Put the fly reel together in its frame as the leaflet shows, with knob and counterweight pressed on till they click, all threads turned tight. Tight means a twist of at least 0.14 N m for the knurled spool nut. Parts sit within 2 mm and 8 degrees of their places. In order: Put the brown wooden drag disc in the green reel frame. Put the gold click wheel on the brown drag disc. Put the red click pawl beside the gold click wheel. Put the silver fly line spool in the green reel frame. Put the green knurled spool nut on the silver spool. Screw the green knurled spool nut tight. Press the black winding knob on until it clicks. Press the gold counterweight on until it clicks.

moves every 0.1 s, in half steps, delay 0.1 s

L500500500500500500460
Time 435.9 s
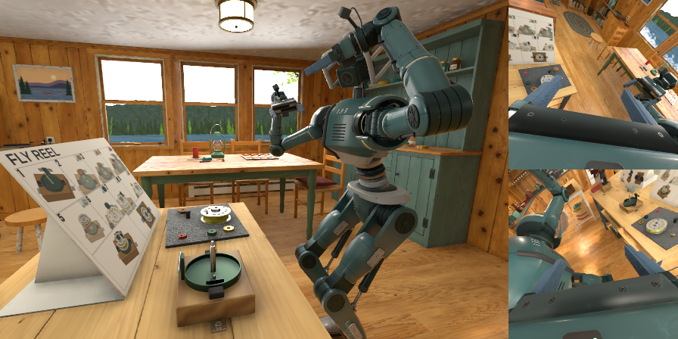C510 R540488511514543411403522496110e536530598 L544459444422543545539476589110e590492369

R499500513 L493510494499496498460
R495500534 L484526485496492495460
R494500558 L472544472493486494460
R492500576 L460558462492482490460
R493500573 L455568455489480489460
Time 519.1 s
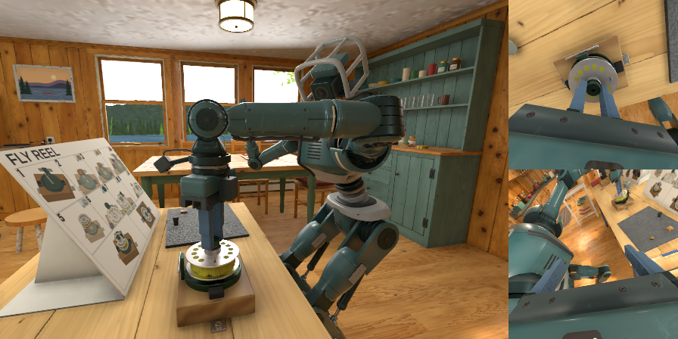C510 R506504510524543413404522484110e506549587 L483552352500600499545501590024e557497362

L498500501501610502500
L498500501501610502500e500498500
L498500501501608502500
L498500501500608500500
L500500500500608500500
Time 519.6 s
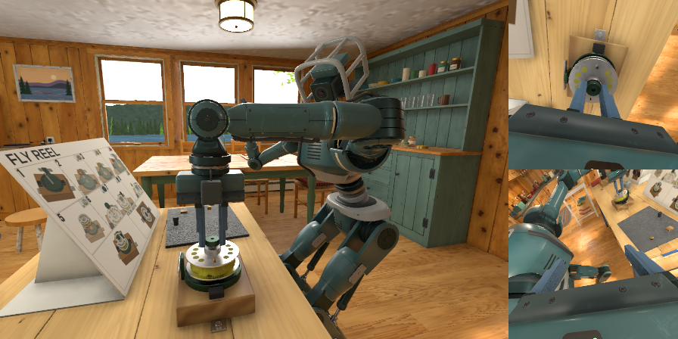C510 R506504510524543413404522484110e506549587 L482552351500600499600500508024e557498362

L500500500501608502500
L500500500500610500500
L500500500500608500500e498498501
L500502500501600502510
L500500500500564500500
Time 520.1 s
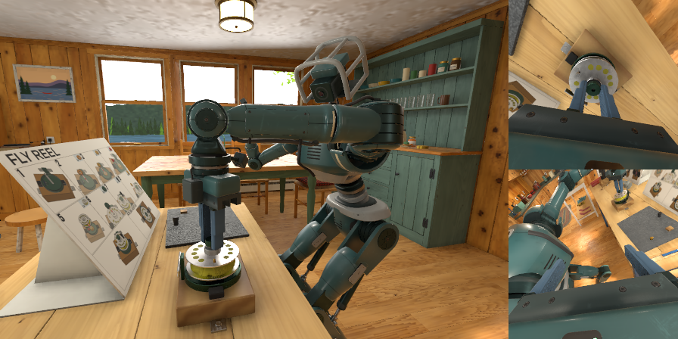C510 R506504510524543413404522484110e506549587 L482552352500600499558500419024e557499362

L500500500500524500500
hold
hold
hold
L500502500500454500500
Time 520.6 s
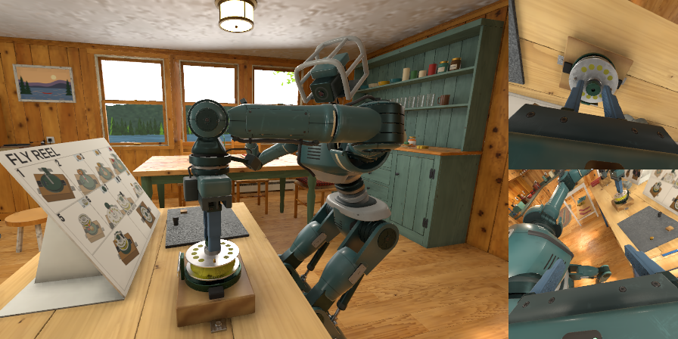C510 R506504510524543413404522484110e506549587 L482552352500600499533500406034e557499362

L500500500500408500500
L500500500500392500500
L500500500502392499500e501492502
L500500500502390499500
L500498500500390500500
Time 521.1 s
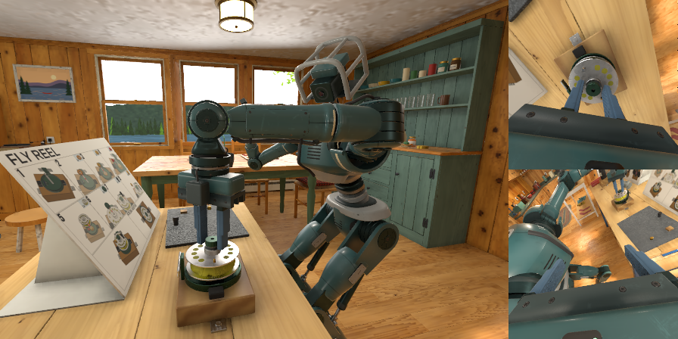C510 R506504510524543413404522484110e506549587 L482552352500600500593500463034e557499362

L500500500500392500500
L500502500500392500500
L500502500502392499500
L500500500502392499500e499490503
L500500500500392500500
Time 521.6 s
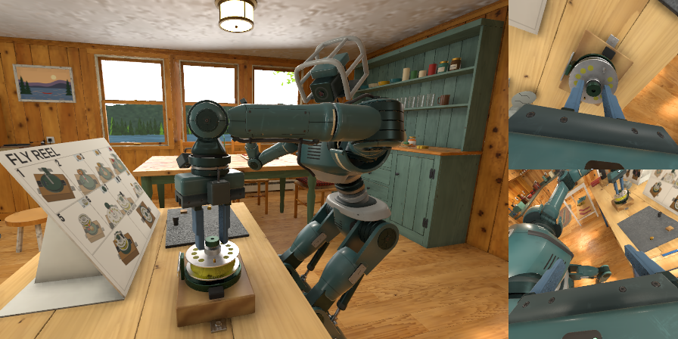C510 R506504510524543413404522484110e506549587 L482552352500600500580500560034e557499362

L500498500500390500500
L500500500500392500500
L500500500500392500500
L500500500500392500500
L500500500502390499500e499490503
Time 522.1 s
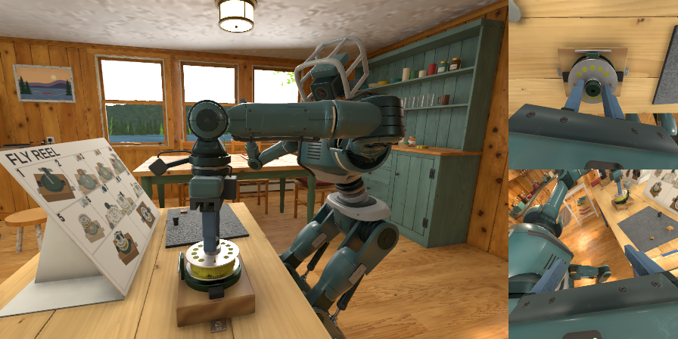C510 R506504510524543413404522484110e506549587 L482552352500600499489501599034e557497362

L500500500502392499500
L500498500500392500500
L500500500500392500500
L500500500500390500500
L500500500502392499500e499494503
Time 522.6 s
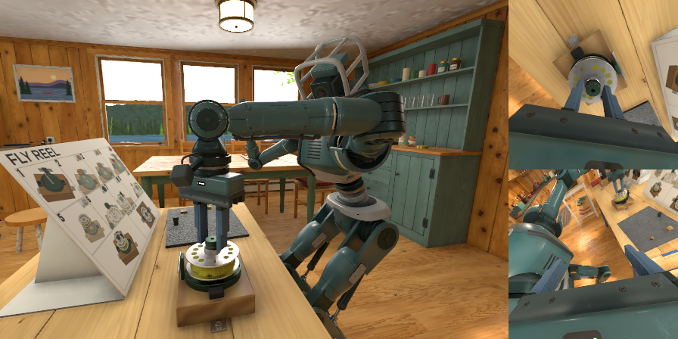C510 R506504510524543413404522484110e506549587 L482552352499600499409500542034e557496363

L500500500502392499500
L500500500500392500500
L501500502500392500500
L500500500502390499500e495488504
L500500500502392499500
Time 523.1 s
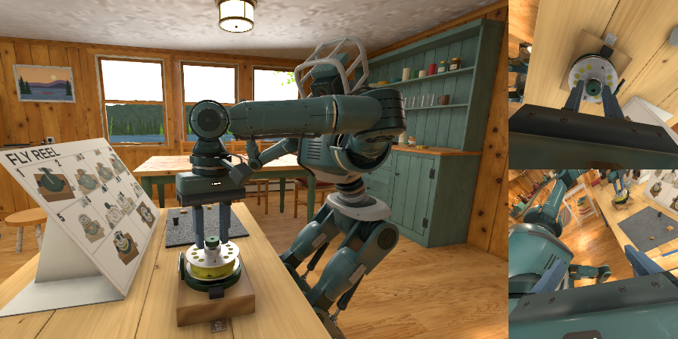C510 R506504510524543413404522484110e506549587 L483552352499600499417499444034e558495363

L500500500500392500500
L500502500502398499500
L500500500502436499500
hold
hold
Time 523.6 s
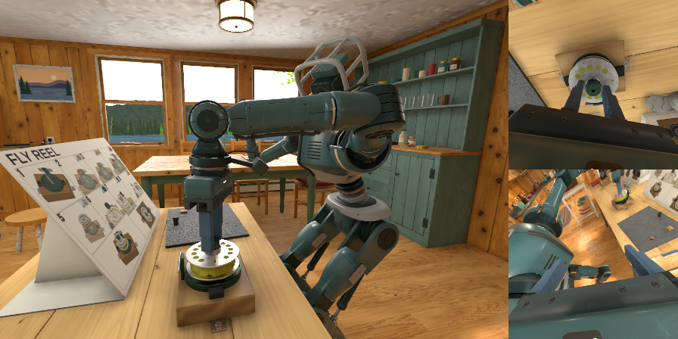C510 R506504510524543413404522484110e506549587 L482552352500600500482500402034e557493364

L500500500500500500466
hold
hold
hold
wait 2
L500500500500546500500
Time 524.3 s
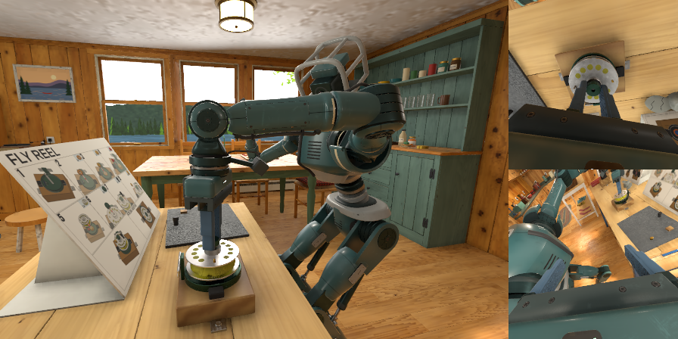C510 R506504510524543413404522484110e506549587 L482552352500600500482500402024e557493364

L500500500500592500500
L500500500498606501500
L500500500498606501500e500500500
L500500500500608500500
L500500500498608501500
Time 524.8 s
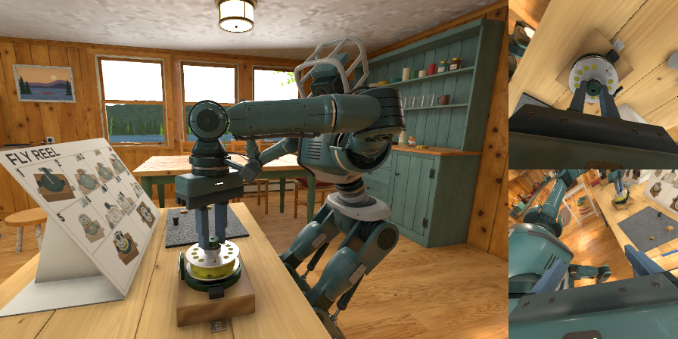C510 R506504510524543413404522484110e506549587 L482552352500600500420500440024e557494363

L500500500499608503500
L499500498501608502500
L499500498500608500500
L499500498499608503500e499500498
L499500498499608503500
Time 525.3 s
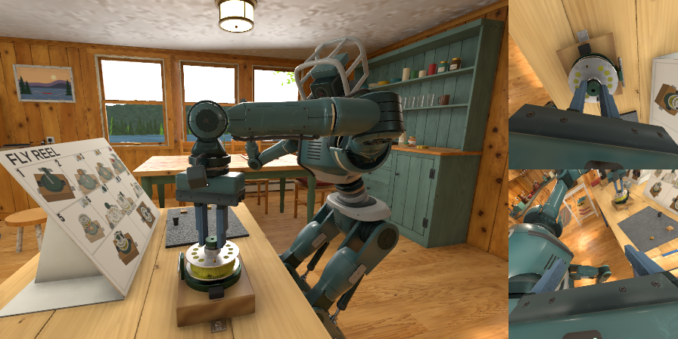C510 R506504511524543413404522484110e506549587 L483552352501600500407501537024e557496363

L497500499499608503500
L497500499501610502500
L497500499501610502500
L498500501499608503500
L498500501501608502500e500498500
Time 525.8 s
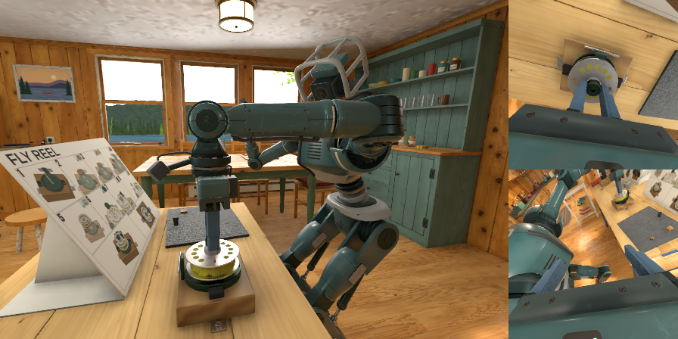C510 R506504511524543413404522484110e506549587 L483552352500600499484501599024e557497362

L498500501501608502500
L498500501501608502500
L498500501500608500500
L498500501498608501500
L498500501501610502500
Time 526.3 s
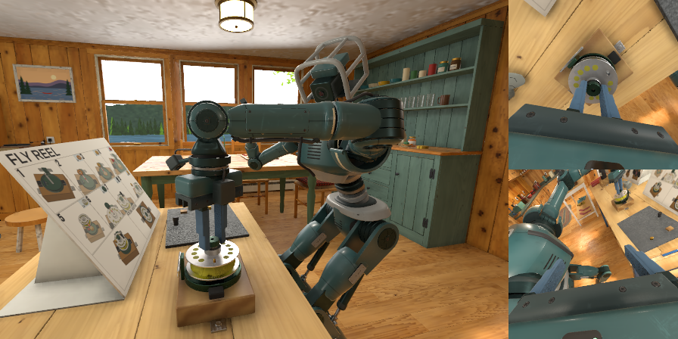C510 R506504510524543413404522484110e506549587 L483552352500600499575500566024e557498362

L500500500501610502500e502500499
L500500500498612501500
L500500500498604501500
L500500500500566500500
L500500500500526500500
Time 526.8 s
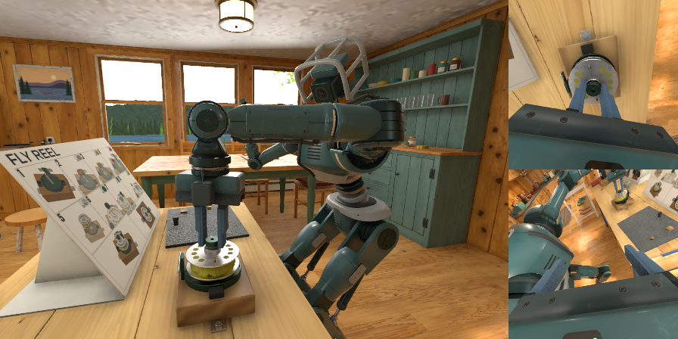C510 R506504510524543413404522484110e505549587 L482552352500600499596500473025e557499362

hold
hold
hold
L500500500500524500500
L500500500500544500500
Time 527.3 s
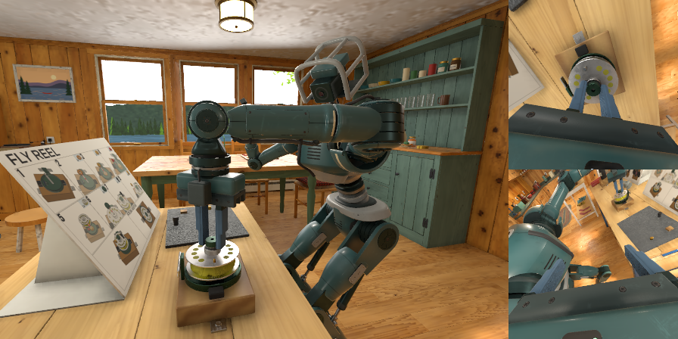C510 R506504510524543413404522484110e506549587 L482552352500600499592500460024e557499362

L500500500500532500500
hold
hold
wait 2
L500500500500504500510
hold
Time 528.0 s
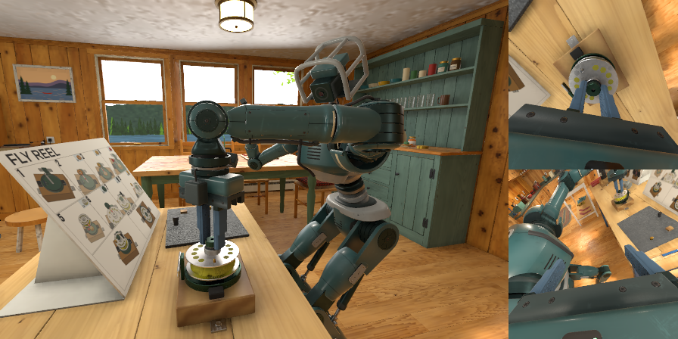C510 R506504510524543413404522484110e506549587 L482552352500600499583500445024e557500362

hold
hold
hold
hold
L499478503501498502500
L495458510503492503500
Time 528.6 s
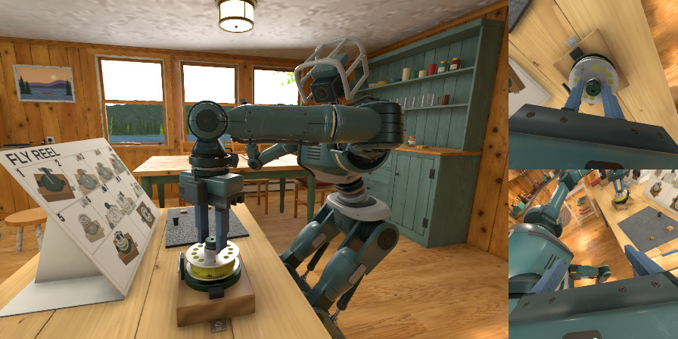C510 R506504510524543413404522484110e506549587 L482552352500600499582500443034e557500362

L484460536513472506500
L472478562521454509500e497490503
L464498575526444512500e500498500
L461512579528438513500e505508496
L461520579528436513500
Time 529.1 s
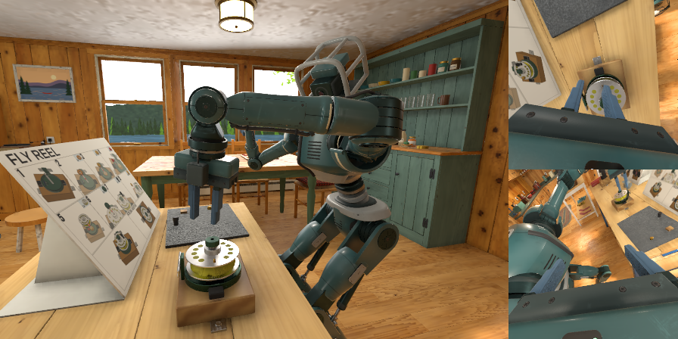C510 R506504511524543413404522484110e506549587 L476546366489598513597514478034e557497363

L459520579528436513500
L458518577528438513500
L458518575526438514500
L460520575526436514500
L460520575529436515500
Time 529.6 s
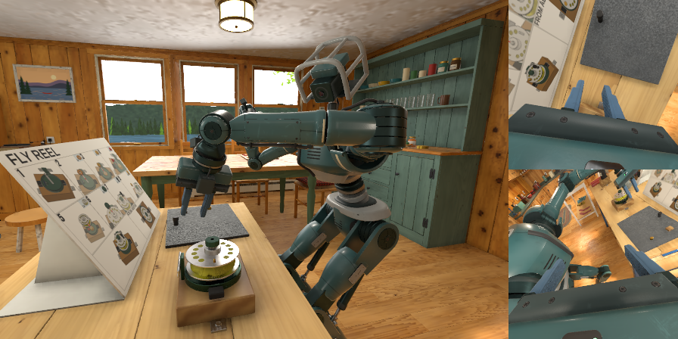C510 R506504510524543413404522484110e506549587 L464551387465590524588523540034e558501361

L460518575529436515500e491498503
L458518571526438514500e482490509
L461516568525440514500e470488516
L466518564524442512500e464498518
L466516564526444512500e458522518
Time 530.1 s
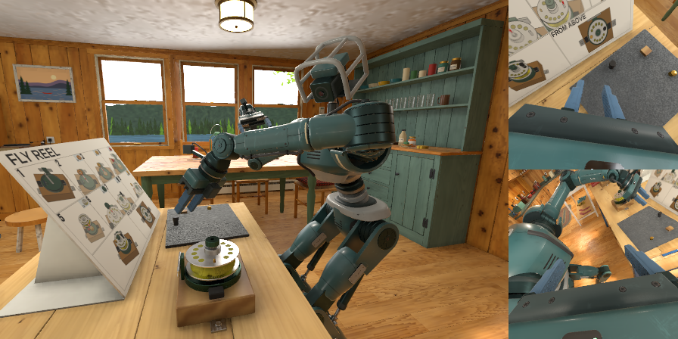C510 R506504510524543413404522484110e506549587 L455555405443580519552518584034e554500363

L464516565526444514500e452544520
L470514552521450511500e451540524
L478510538516462509500
L487504522511476507500
hold
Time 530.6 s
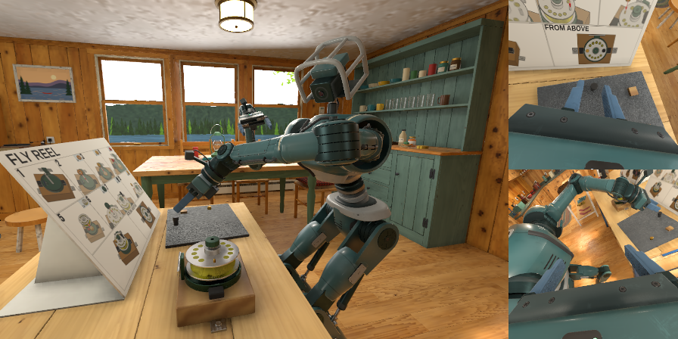C510 R506504511524543413404522484110e506549587 L446559421429570503506501600034e542507369

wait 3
L500500500
hold
L492510501
L482522503
L482530503
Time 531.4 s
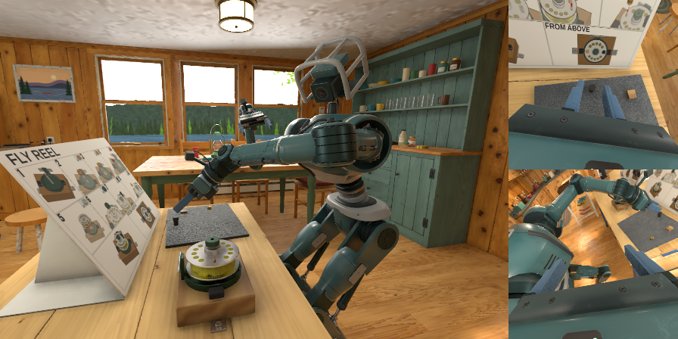C510 R506504510524543413404522484110e506549587 L445560421428569503504500600034e540509370

L486530503
L493530503
L496528500
L500520500
hold
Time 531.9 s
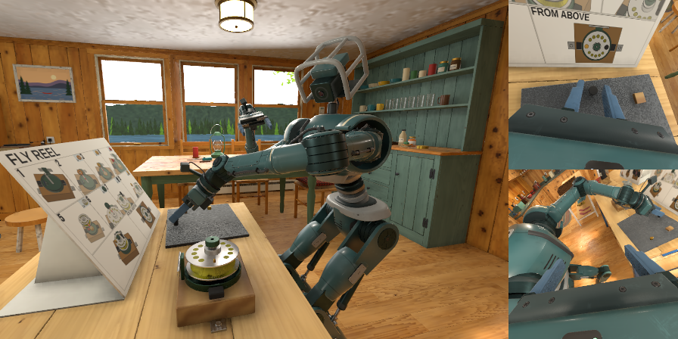C510 R506504510524543413404522484110e506549587 L442568421428570503504500600034e537513372

hold
L500500500500500500466
hold
hold
hold
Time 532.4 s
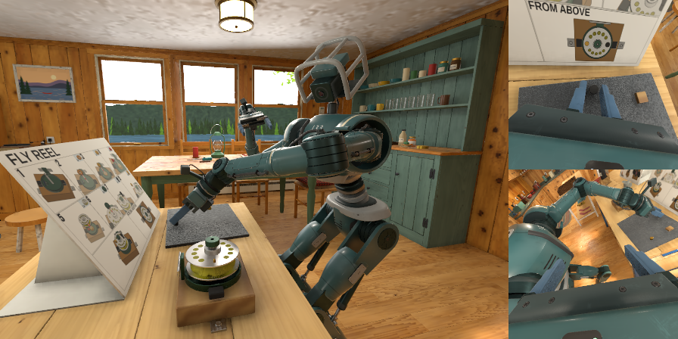C510 R506504510524543413404522484110e506549587 L442569421428569503504500600020e537514372

hold
hold
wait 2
L500478500
L501454497500498500500e507468495
L511434479500488500500
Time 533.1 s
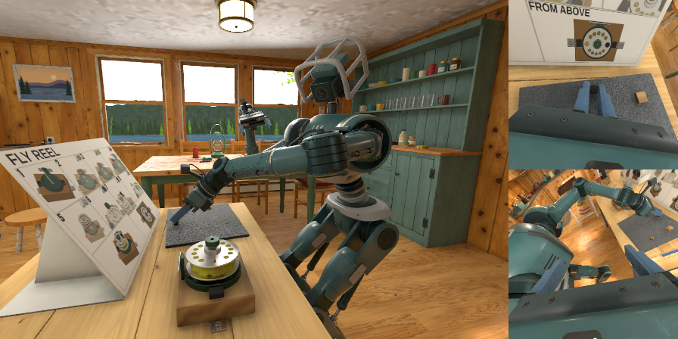C510 R506504510524543413404522484110e506549587 L442567421428569503504500600014e537513372

L523432457499476498500
L534450436499464498500
L544474424500456500500
L548486418500454500500
L548488416500452500500e532490482
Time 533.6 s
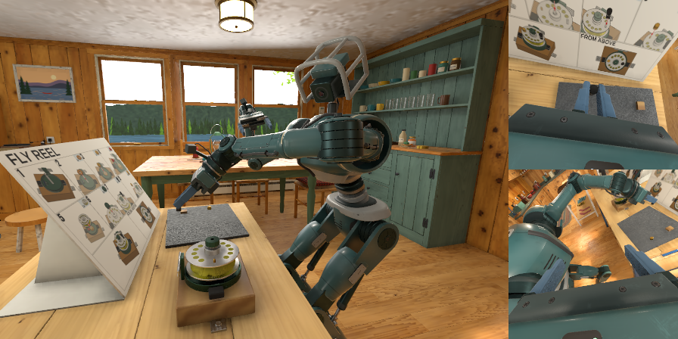C510 R506504511524543413404522484110e506549587 L449553409430570485478500598014e544506368

L548490416499452498500
L548490418499452498500
L550490417500452500500
L550488417498452501500
L551488419497452499500e524494489
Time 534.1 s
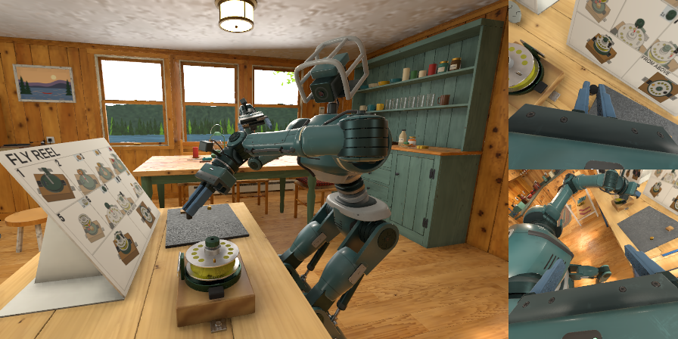C510 R506504510524543413404522484110e506549587 L463550386443570456438499579014e553505363

L551488419499452498500e521490492
L551490424500454500500
L548490429500458500500
L539490443499466498500
L527494462499476498500
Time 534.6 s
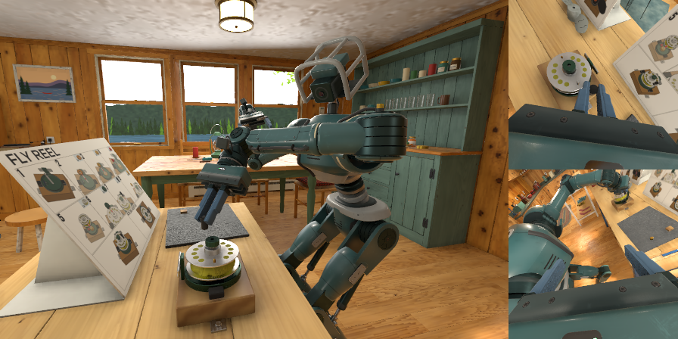C510 R506504510524543413404522484110e506549587 L476547365467570436411500545014e559504361

L514498480500488500500
L504500494500496500500
L500500500
hold
hold
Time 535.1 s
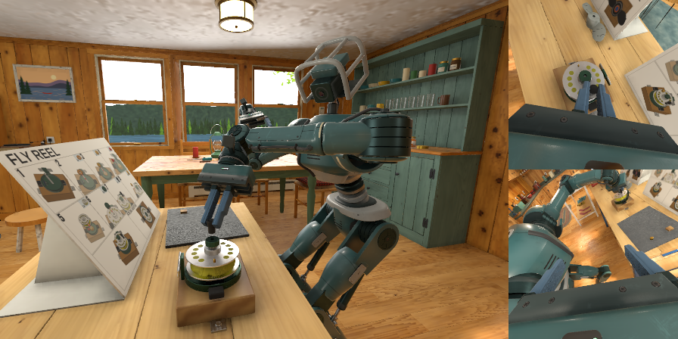C510 R506504510524543413404522484110e506549587 L480546359475570433406500535014e560504360

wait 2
L497504499
L497506499498500501500
L497510499
L500512500
L500512500
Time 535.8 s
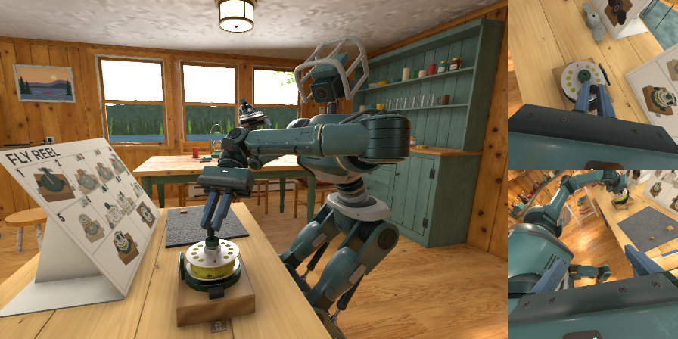C510 R506504510524543413404522484110e506549587 L480548359475569432406500535014e560505360

L500512500
hold
hold
L500500500
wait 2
L500508500
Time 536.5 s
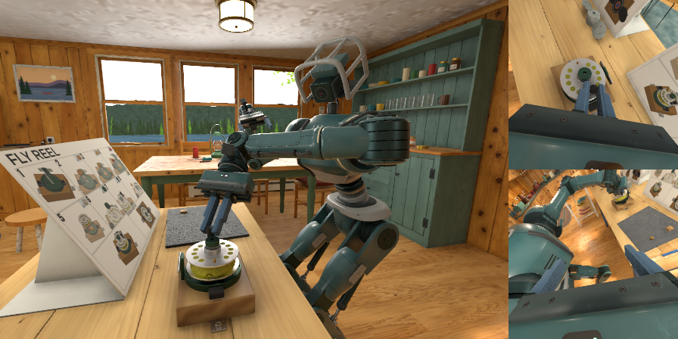C510 R506504510524543413404522484110e506549587 L480550359475569432406500535014e560506360

L500518500
L500520500
L501524497
L501524497
hold
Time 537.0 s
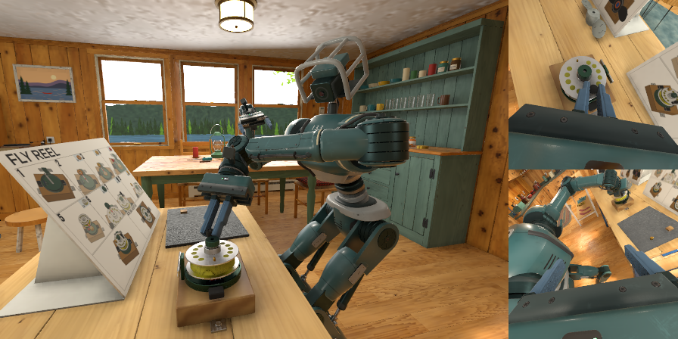C510 R506504511524542413404522484110e506549587 L480551359474568431406499535014e559507360

L500514496
L500504496
L500496496
L501488497
hold
hold
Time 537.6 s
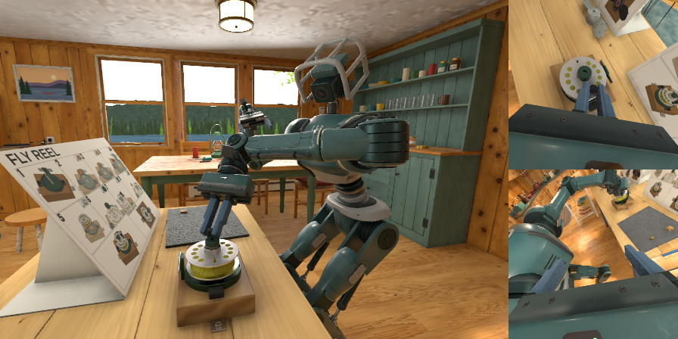C510 R506504510524543413404522484110e506549587 L480551359475569433406500535014e560506360

hold
L500492500498498501510
L500492500498500501508
hold
hold
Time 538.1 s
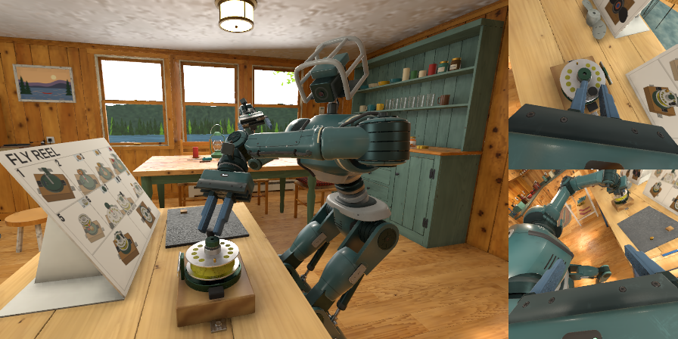C510 R506504511524543413404522484110e506549587 L480549359475569433406499535023e560506360

hold
hold
hold
hold
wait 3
L502478510
